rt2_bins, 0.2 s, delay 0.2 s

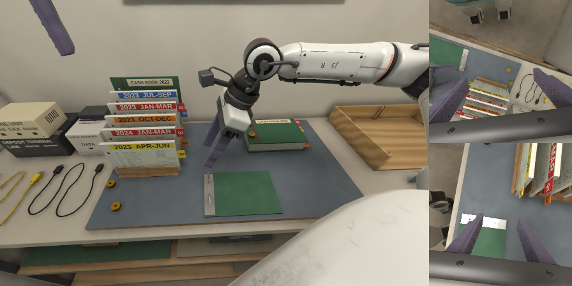R 427 -185 157, 17 35 -92, 89 -45 0, 67. L 368 63 457, 0 0 -100, 0 100 0, 128. Base. Head -30 43. Camera 142 -41 494, 63 -36 -69, -50 -87 0

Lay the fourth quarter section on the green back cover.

0 144 118 131 169 110 126 161 128 128 128 128 128 128 0 128 128 128 128 128
